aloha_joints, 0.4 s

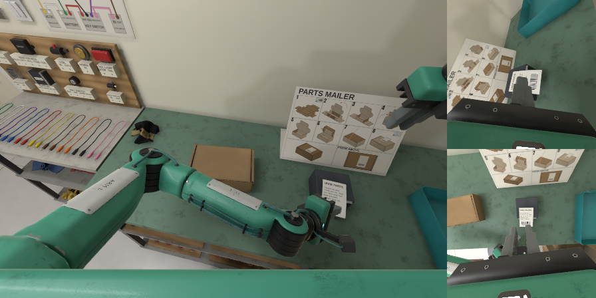R joints 83 75 -49 132 97 -109 62, 422 -361 404, 26 -3 -96, -11 -99 0, 16. L joints 60 -5 -103 111 -2 -59 9, 338 -308 160, 40 -82 -40, -57 12 -81, 0. Torso joints 643. Base. Head 0 50. Camera 131 -3 669, 64 0 -77, 0 -100 0
[1.053, -0.079, -1.794, 1.938, -0.034, -1.025, 0.163, 0.00, 1.441, 1.310, -0.863, 2.303, 1.694, -1.904, 1.084, 0.15, 0.643, 0.000, 0.000, 0.000, 0.001, 0.873]

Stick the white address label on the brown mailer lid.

[1.064, -0.070, -1.785, 1.965, -0.018, -1.040, 0.156, 0.10, 1.442, 1.309, -0.863, 2.303, 1.694, -1.905, 1.085, 0.15, 0.643, 0.000, 0.000, 0.000, 0.001, 0.873]
